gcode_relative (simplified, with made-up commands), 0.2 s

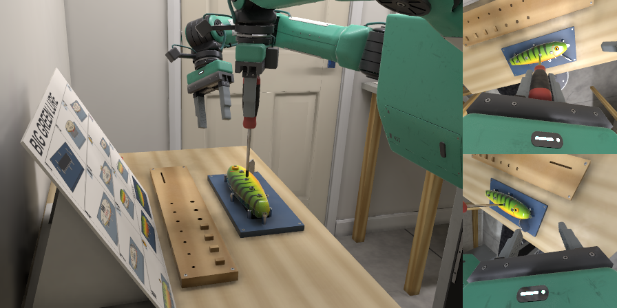R 514 -240 112, 0 50 -86, 50 -75 -44, 70. L 486 -61 181, 0 0 -100, -43 -90 0, 29. Base. Camera 747 725 387, -26 -90 -34, -96 27 3

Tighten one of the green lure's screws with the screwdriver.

T2 G91 G1 X0.0 Y-1.0 Z-0.1 A0.0 B-0.2 C25.5 S18.7
